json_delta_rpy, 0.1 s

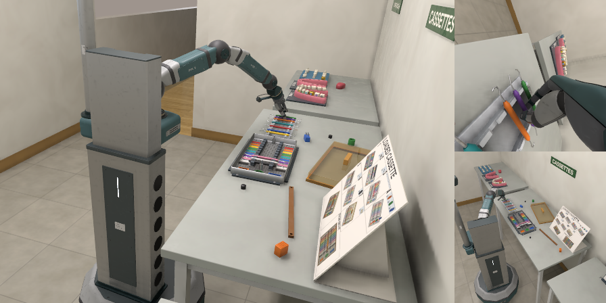R 714 -404 27, -3 -49 -87, 99 8 -8, 0, tips 15 36 124, 16 56 125, 6 44 71. Base. Camera -1170 -777 656, 86 31 -41, 37 -93 7

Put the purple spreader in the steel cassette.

{}
